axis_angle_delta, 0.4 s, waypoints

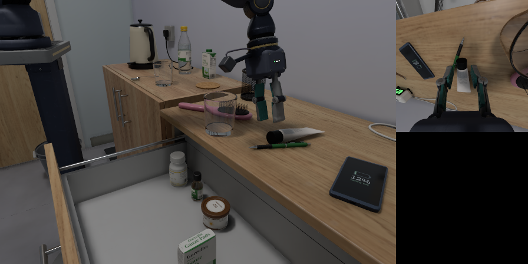R 425 556 868, 26 10 -96, -93 -24 -28, 38. Camera 896 277 1069, -88 22 -42, 24 97 0

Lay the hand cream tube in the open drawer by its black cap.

position: 0.8 0.6 -3.4; gripper: 3.9
